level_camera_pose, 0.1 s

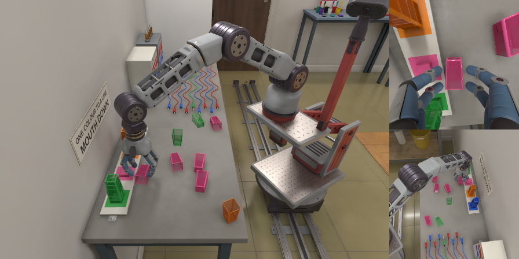R -186 633 597, 0 100 -1, 99 0 -10, 45, tips 19 -30 147, 18 31 146, -18 31 147, -18 -31 147. Base. Camera 680, 0 61 79, 100 0 0
R454658399500600499599500490045t500500500i500500500m500500500r500500500 B500500500

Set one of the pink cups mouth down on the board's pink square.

R454660399500600499599500490036t500505500i500495500m500494500r500506500
